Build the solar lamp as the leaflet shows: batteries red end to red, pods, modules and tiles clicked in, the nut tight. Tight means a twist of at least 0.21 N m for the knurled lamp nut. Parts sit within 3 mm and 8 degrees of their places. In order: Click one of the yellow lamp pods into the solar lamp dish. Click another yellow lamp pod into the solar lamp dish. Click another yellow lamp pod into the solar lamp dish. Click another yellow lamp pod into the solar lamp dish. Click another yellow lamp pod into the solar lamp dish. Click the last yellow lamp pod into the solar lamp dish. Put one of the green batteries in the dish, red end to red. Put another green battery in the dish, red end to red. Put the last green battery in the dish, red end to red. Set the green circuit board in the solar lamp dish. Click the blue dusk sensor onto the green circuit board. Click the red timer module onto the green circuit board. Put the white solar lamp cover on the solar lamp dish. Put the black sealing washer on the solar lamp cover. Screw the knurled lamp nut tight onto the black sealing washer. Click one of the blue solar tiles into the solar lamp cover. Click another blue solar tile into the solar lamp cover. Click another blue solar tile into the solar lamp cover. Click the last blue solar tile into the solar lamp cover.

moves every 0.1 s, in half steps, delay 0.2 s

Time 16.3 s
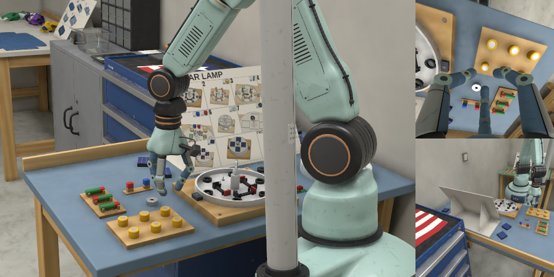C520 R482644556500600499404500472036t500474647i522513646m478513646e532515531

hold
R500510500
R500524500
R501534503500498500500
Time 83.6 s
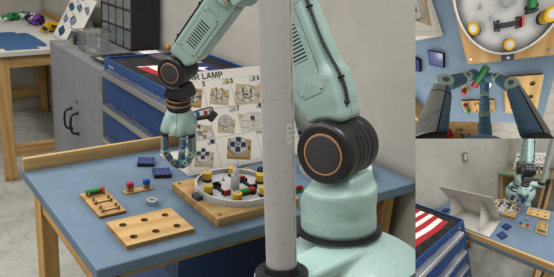C520 R492639583504599513484514402007t500478646i506503645m495503645e533516536

R592474528512548503500
R594474529512546503500
R594476529511544504500
R594488524511542504500
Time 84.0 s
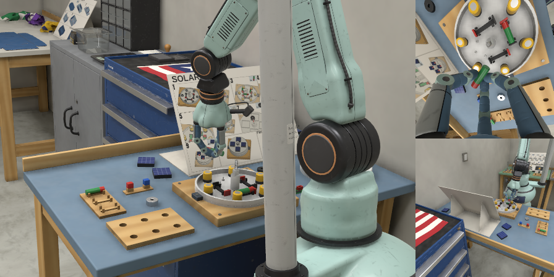C520 R512633589506598519449520416007t500478646i506503645m495503645e545511531

R588508520511540504500
R558540512511536504500
R522566501510528503500
R500568496508522502500
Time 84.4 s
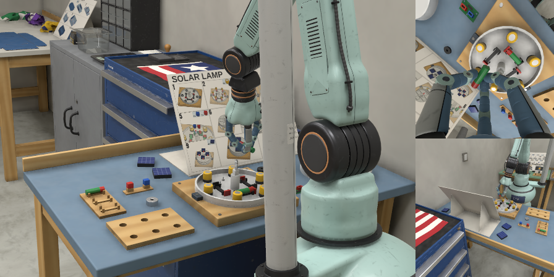C520 R530632594508597524428523435007t500478646i506503645m495503645e552508527

R492556491505516503500
R491540492503510502500
R494528494502506501500
R498514496
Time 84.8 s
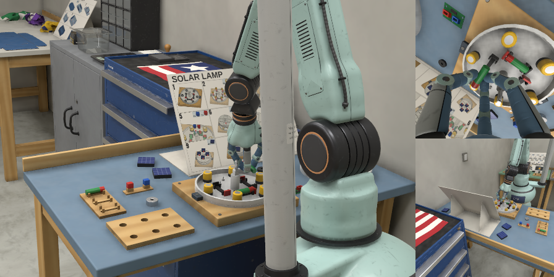C520 R532647593510595528417524450007t500478646i506503645m495503645e546512536

hold
R500500500
hold
hold
hold
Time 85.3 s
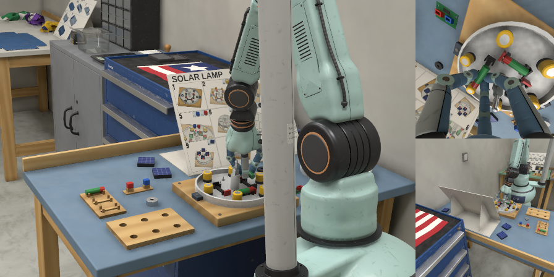C520 R531649592511595528416524452007t500478646i506503645m495503645e544514539

R502506501500502500500
R503512499
R503514499
R503512499
R502508497
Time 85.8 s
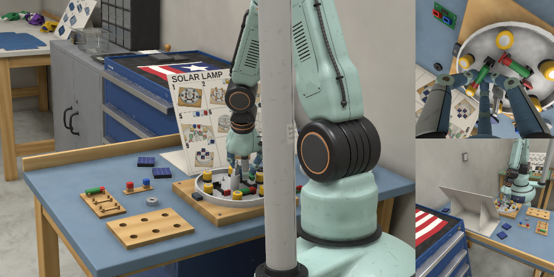C520 R532651593511595528415524453007t500478646i506503645m495503645e544514540

R503506495
R503506495498500499500
R502504497495500497500
R501506498490500494500
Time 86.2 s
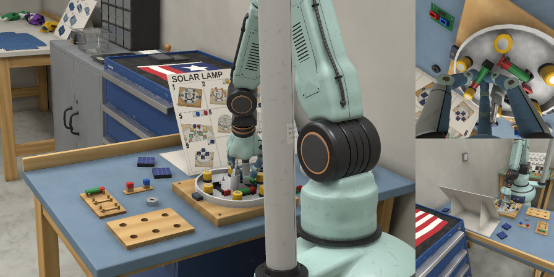C520 R532653592511595528415524453007t500478646i506503645m495503645e543515541

R503508499484500491500
R502508501484502488500
R500508500484502491500
R498508499490500494500
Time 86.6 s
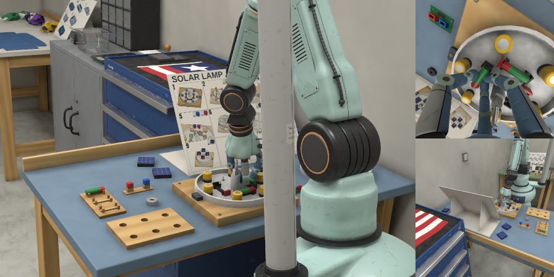C520 R532654592516597520416524451007t500478646i505503645m494503646e542517543

R498506499493500496500
hold
R501500498498500499500
hold
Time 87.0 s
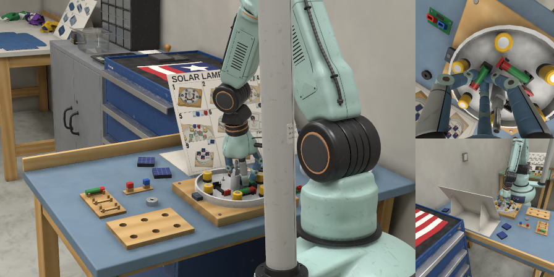C520 R532655592520597513417524449007t500478646i505503645m494503646e540519547

hold
R503498499t500506498i493496496m507496496
R504498500t500499500i499500500m501500500
R504498500t500498500i502501500m498501500
R503496499t500496500i504502500m497502500
